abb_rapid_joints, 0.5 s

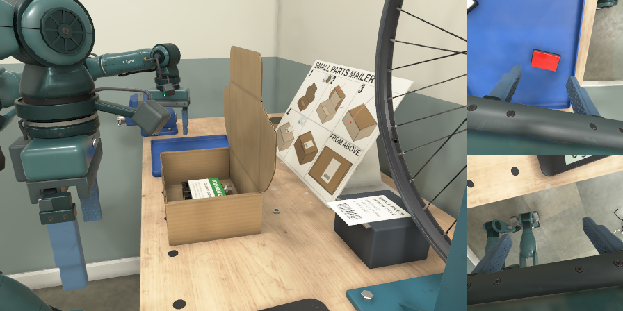R joints -10 122 23 118 -57 84 -145, 351 -328 159, 0 0 -100, 0 -100 0, 110. L joints 96 56 -85 93 -86 99 -68, 485 311 82, 0 0 -100, -96 26 0, 70. Torso joints 323. Base. Camera 431 -673 373, 22 91 -36, 97 -24 0
T_ROB_R: MoveAbsJ [-9.6,122.4,22.6,117.5,-56.7,84.4,-144.8], vmax, fine, tool0;
T_ROB_R: g_MoveTo 110.0;
T_ROB_L: MoveAbsJ [95.9,56.0,-85.3,93.0,-86.1,99.4,-67.8], vmax, fine, tool0;
T_ROB_L: g_MoveTo 69.8;
Set_torso [323.0];
Set_base [0.0,0.0,0.0];

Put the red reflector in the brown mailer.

T_ROB_L: MoveAbsJ [89.5,56.9,-87.2,94.4,-90.0,92.3,-68.2], vmax, fine, tool0;
Set_base [-0.1,0.1,0.0];
